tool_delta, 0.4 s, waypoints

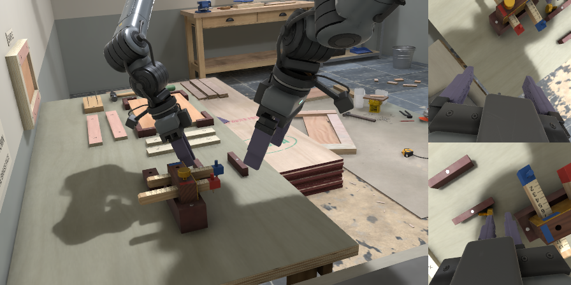R -87 406 880, 33 94 -3, -1 -3 -100, 21. L 72 291 659, -32 93 17, 47 0 88, 94. Base. Camera 482, -2 38 92, 100 6 0

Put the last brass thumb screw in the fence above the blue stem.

R479474513499511510500 L500500500 B500500500
